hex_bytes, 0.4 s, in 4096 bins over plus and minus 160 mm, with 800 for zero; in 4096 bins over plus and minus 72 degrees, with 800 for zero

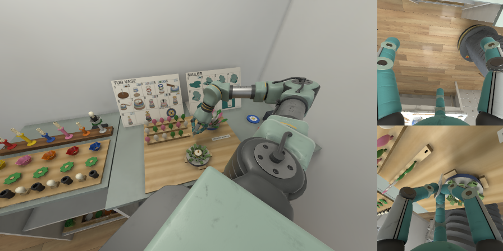R 38 499 457, -31 95 -9, 60 12 -80, 3, tips 0 -12 146, 7 5 145, -7 5 145. L -621 272 -7, 0 100 0, 63 0 78, 142, tips 0 82 147, 71 -41 147, -71 -41 147. Base. Head -51 45. Camera 611, 0 70 71, 100 0 0

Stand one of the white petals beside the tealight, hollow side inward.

6ECBAE75B7B67A5557FFF8008008008008008007F37FB80B7FA7FF7FE800800800000800800800800800800800800800800800800800800
